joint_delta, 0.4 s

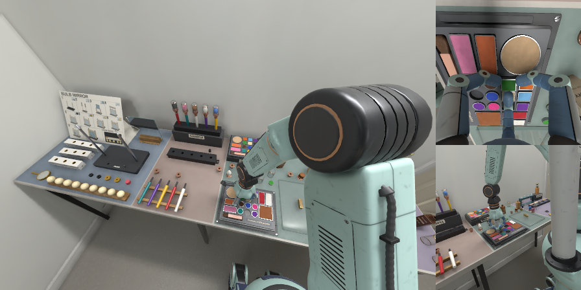R joints -24 30 125 -10 18 64, 337 164 20, 0 0 -100, 87 -50 0, 27, tips 0 -21 132, 19 11 132, -18 10 132. Torso joints 284. Base. Camera 49 225 713, 65 12 -75, 18 -98 0

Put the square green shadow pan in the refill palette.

R500500500500499499513t500493501i506502500m495503500 B500500500
